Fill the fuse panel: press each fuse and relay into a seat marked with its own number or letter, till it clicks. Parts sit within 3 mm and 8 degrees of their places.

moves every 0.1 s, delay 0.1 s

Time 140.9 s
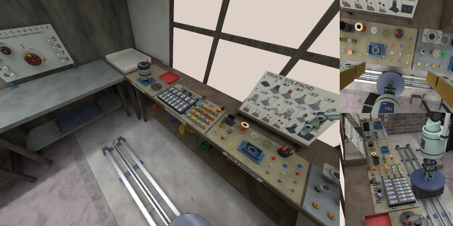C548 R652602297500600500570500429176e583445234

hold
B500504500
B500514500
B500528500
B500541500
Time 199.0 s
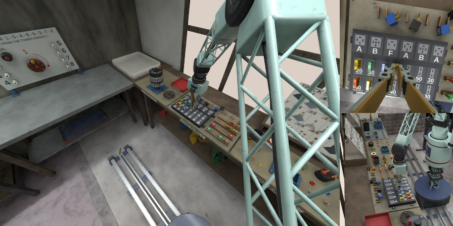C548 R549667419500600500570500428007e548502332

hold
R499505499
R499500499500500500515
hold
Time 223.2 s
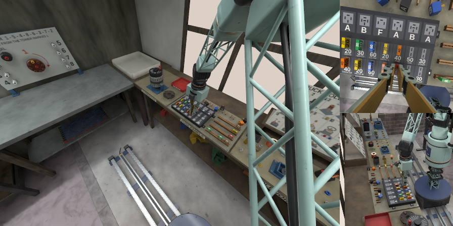C548 R545666401500600500570500428022e546492324

R500499500
R500495500
R500490500
R500485500
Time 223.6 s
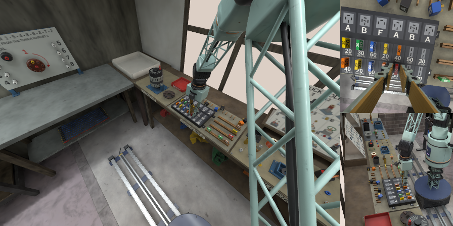C548 R545666401500600500570500428022e546492323

R502484499500499500500
R509488493500493500500
R518493486500486500500
R530498477500478500500
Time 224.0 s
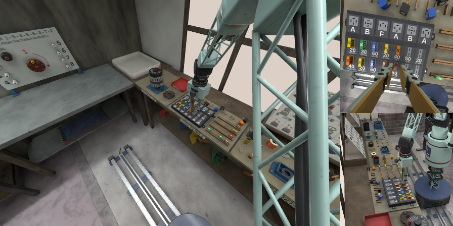C548 R547659399500600500575500433023e548487318

R539500470499472500500
R543500466499468500500
R544500464499467500500
R545500464499467499500
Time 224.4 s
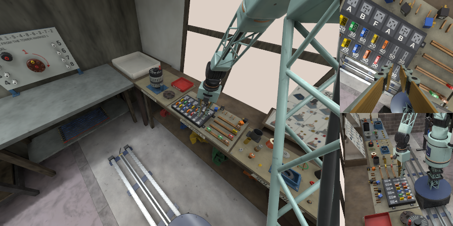C548 R561659388499600501593501464023e556482314

R544499465499467499500
R543500466499467499500
R544500466499468499500
R543501465498468498500
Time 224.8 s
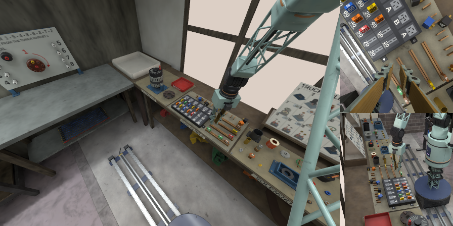C548 R583659371499600502598501519023e571476304

R543501466498468498500
R539503469499471498500
R533508474499476499500
R523511482499483498500
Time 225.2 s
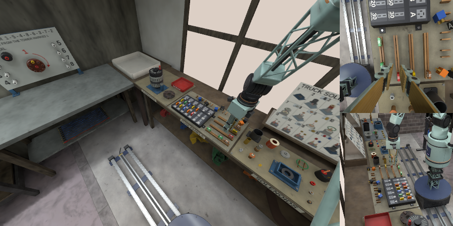C548 R600660357499600501580500560023e582474299

R512511491498491498500
R504507497
R501503501499499499500
R500501501
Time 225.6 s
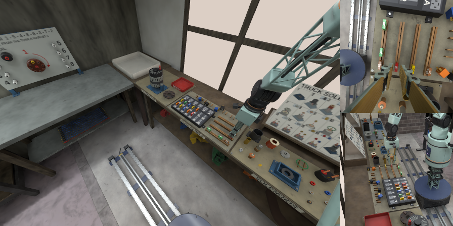C548 R605664353499600500572500569023e585476300

hold
hold
hold
R499504499
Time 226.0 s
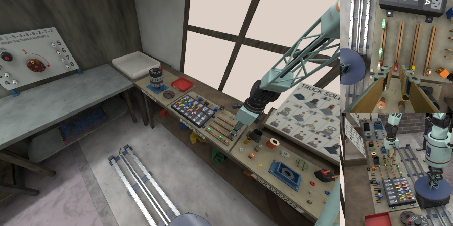C548 R605664354500600500572500570023e585476300

R499509499
R499513499
R500514500
R500511500
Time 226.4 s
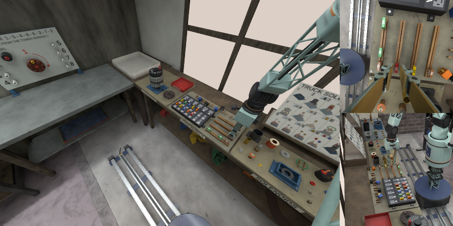C548 R605668353500600500572500570023e586479303

R500506500500500499478
hold
R500501500500500500500
hold
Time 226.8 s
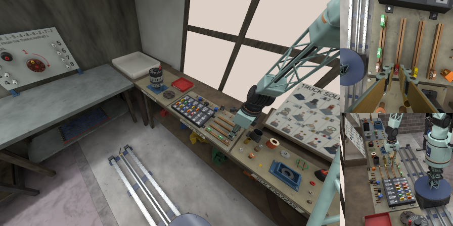C548 R605670353500600500572500570009e586480304

hold
hold
R500500500
R499495500
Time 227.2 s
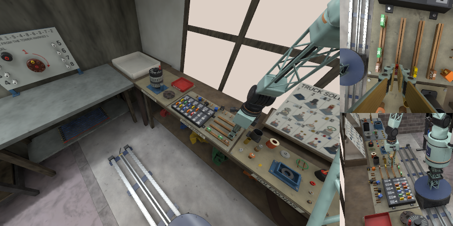C548 R605670353500600500572500570007e586480304

R499489500
R500482500
R499479502500502500500
R494480508500507500500
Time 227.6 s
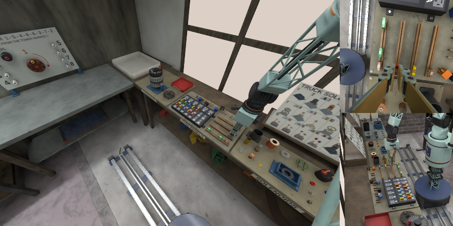C548 R604664354500600500572500569007e584476300

R487485515500513500500
R480493525499522500500
R473499532500528500500
R470501538500532500500
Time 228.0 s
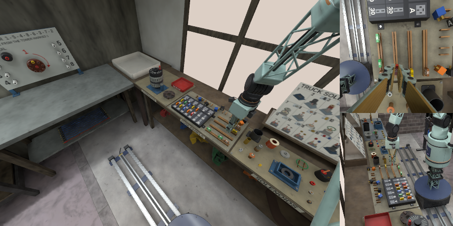C548 R596660363501600499590500544007e577476302

R468500538501533501500
R468500538502534501500
R468500539502534501500
R468500540502534501500
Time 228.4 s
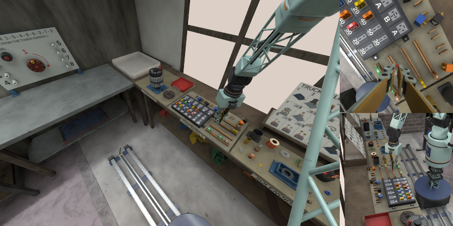C548 R583659380501600498600499495007e568481311

R467501540502535501500
R467500539502535501500
R469501538502534500500
R474502533502529501500
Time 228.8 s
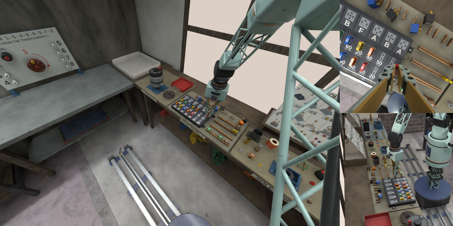C548 R570660395501600498587499451007e562486317

R479503525502522501500
R488505515502514501500
R494506506
R499505502501502501500
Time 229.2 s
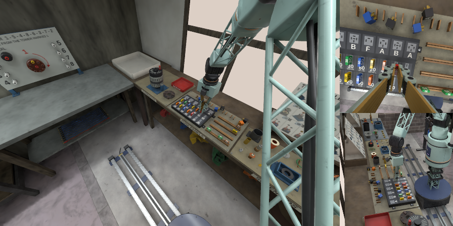C548 R563661404501600499570499428007e556492323

hold
hold
hold
R500502500
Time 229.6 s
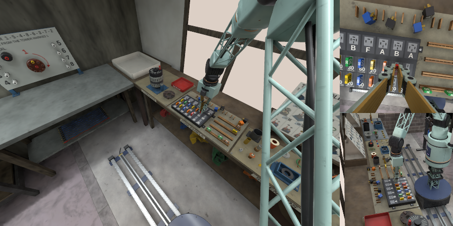C548 R563662404500600499569500428007e557492323

R500504500
R500506500
R500508500
R500510500
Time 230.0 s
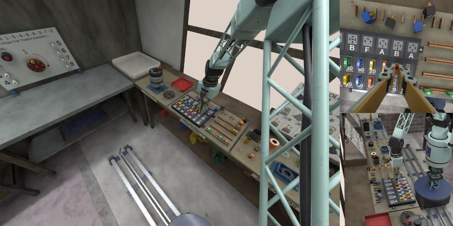C548 R563664404500600499569500428007e557493324

R500512500
R500512500
R500514499
hold
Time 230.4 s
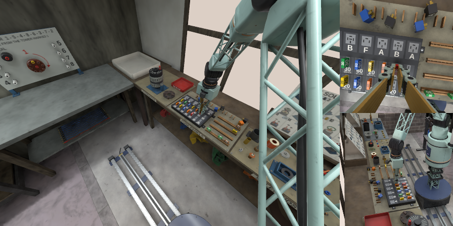C548 R563666405500600500569500428007e557495326

R500511499
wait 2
R500505500
R500501500500500500515
R500500499
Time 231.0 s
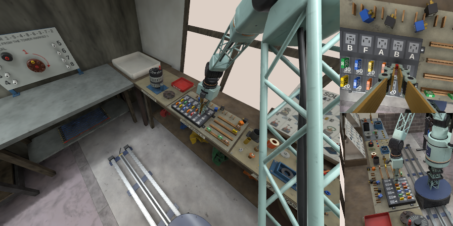C548 R563666404500600500569500428007e557495325

hold
R500499500
R500498500
R500495500
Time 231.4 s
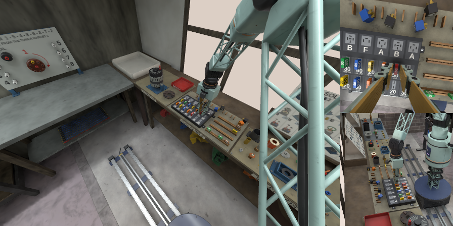C548 R563666404500600500569500428023e557494325

R500490500
R500485500
R501484499500498500500
R508489494500493500500
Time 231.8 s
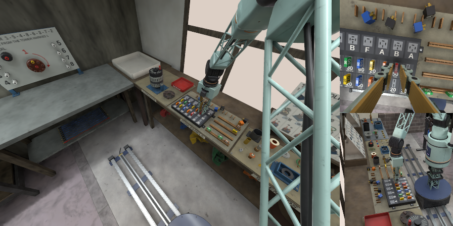C548 R563661404500600500570500428023e557491322

R516495488500487500500
R526498480500479500500
R534499474500472500500
R538500470499468500500
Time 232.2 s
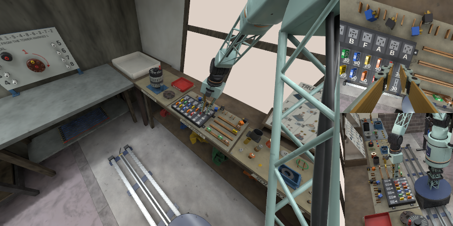C548 R569659399500600500582500443023e560488319

R540500470499466499500
R540500470499466499500
R540500469499466499500
R540501469499466499500
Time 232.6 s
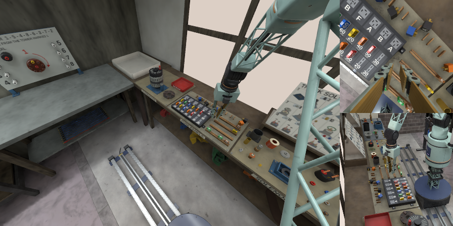C548 R586659386499600501599501489023e571483313

R539499469499466499500
R539500470499466499500
R539502471499467499500
R534505473499471499500
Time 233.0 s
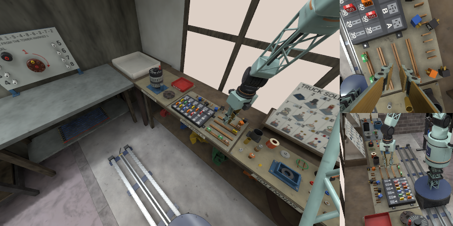C548 R603659373499600501592501539023e582480306

R527508478499477499500
R517510487499485498500
R508510495499493498500
R501506499
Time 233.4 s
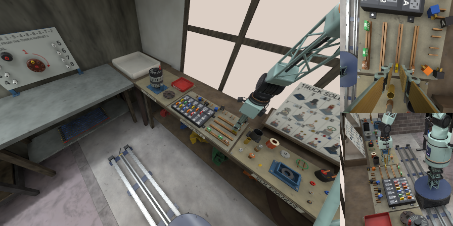C548 R615663364499600501572500569023e590480303

R500503500
hold
hold
R500505501
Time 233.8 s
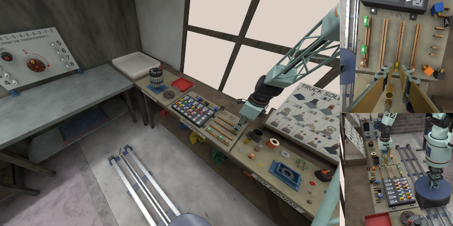C548 R615664363500600500572500570023e590481303

R500510501
R500513501
R500512500
R500510499
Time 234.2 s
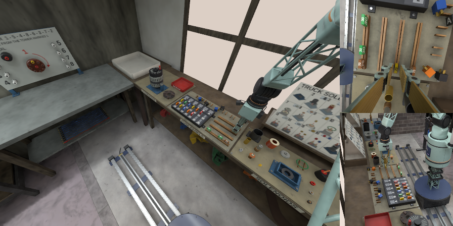C548 R615668364500600500572500569023e591484306

R500508500500500500478
hold
hold
hold
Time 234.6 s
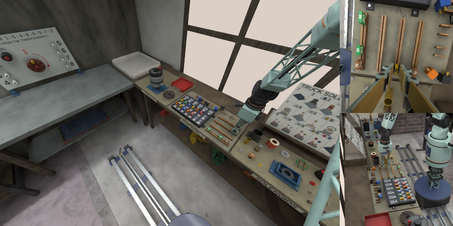C548 R615671364500600500572500569012e592485308

hold
hold
hold
R500495500
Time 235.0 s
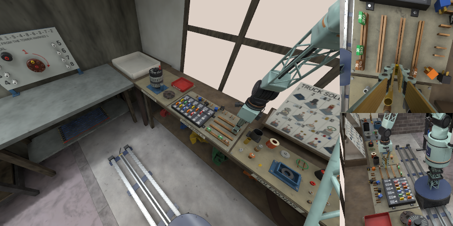C548 R615671364500600500572500569007e592485308

R500489500
R500482500
R498479500500501500500
R490480504500507500500
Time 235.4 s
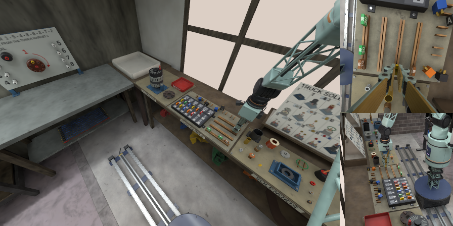C548 R615666364500600500572500569007e590482305

R481485509500514500500
R469493516499521500500
R460498520499528501500
R455501522500531501500
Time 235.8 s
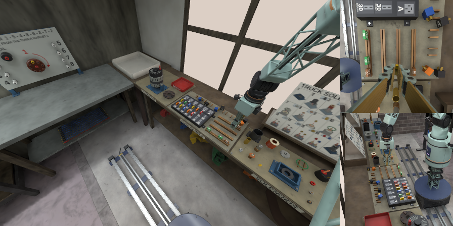C548 R607660367500600500584500554007e584479304

R455501521501532501500
R454500521501532501500
R454500522501532501500
R454500522501533501500
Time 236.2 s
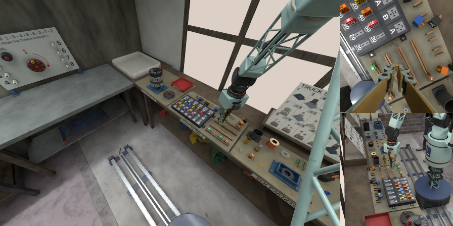C548 R588660377501600500600499509007e572480309

R454500522501532502500
R454500522501532502500
R454500522501533502500
R457501521501530501500
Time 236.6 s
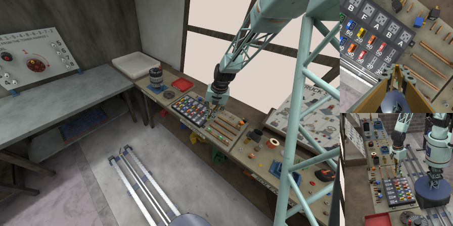C548 R566660387501600499590499456007e556483315

R465503517501525501500
R476505512501518502500
R488505506501510502500
R496505502
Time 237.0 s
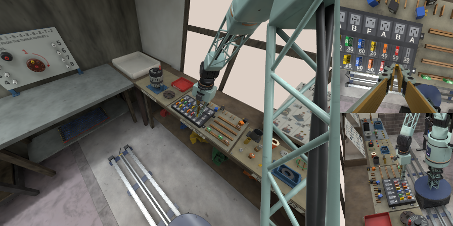C548 R553661393501600499571498430007e550486318

hold
hold
hold
R501501500
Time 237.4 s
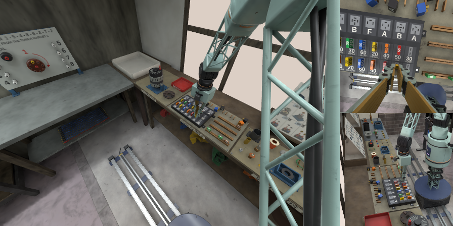C548 R552662394500600500570500428007e550487318

R501503500
R501505500
R500508500
R500510500
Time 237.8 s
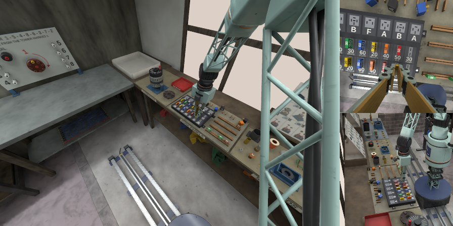C548 R552663394500600500570500428007e550487319

R500511499
R500511500
R500512500500500500500
R500511500
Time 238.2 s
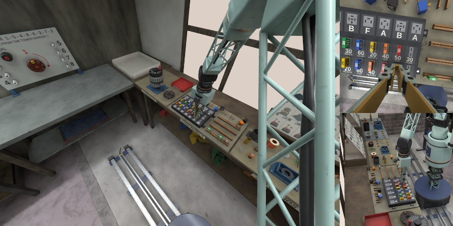C548 R552667394500600500570500428007e550490321

hold
hold
R500504500
R500500500500500500515
R500499499
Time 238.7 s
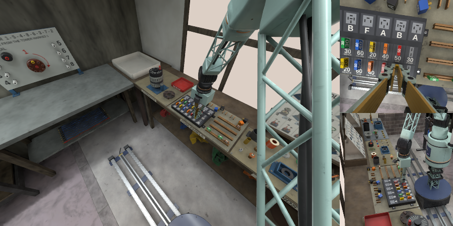C548 R552667394500600500570500428007e550489321

hold
hold
R500499501
R500495501
